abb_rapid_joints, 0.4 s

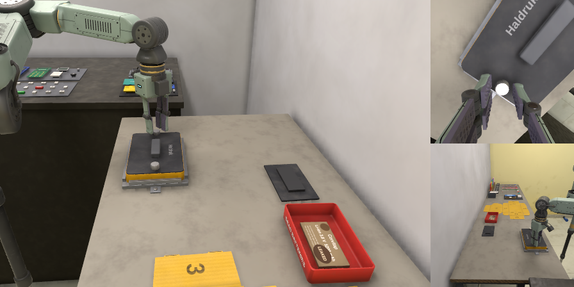R joints -100 108 82 126 71 86 -153, 536 210 68, 0 0 -100, -80 -60 0, 28. Torso joints 616. Base. Camera 566 -630 459, 14 87 -47, 99 -14 3
MoveAbsJ [-100.3,107.7,81.9,126.4,71.0,85.7,-153.3], vmax, fine, tool0;
g_MoveTo 28.4;
Set_torso [615.6];
Set_base [0.0,0.0,0.0];

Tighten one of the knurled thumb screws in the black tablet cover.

MoveAbsJ [-100.2,107.3,82.7,126.6,71.7,85.2,-153.4], vmax, fine, tool0;
Set_base [0.0,-0.1,0.0];
